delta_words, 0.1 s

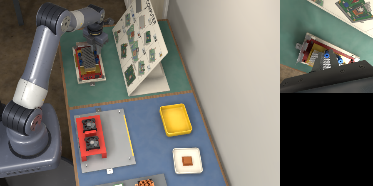R -122 1390 1272, 0 100 0, 82 0 -57, 20. Base. Camera 2269, 5 80 60, 100 -6 0

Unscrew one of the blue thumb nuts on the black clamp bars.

R down 1 cw 5 close 9
